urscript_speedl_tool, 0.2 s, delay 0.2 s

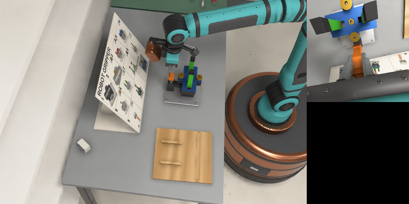R 91 1099 843, 0 100 1, -12 1 -99, 20. Camera 2082, 1 85 52, 100 -2 0

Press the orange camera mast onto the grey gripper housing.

speedl(in_tool([0.005, 0.002, 0.012, 0.00, 0.00, 0.00]), a=5)
rq_move(255)
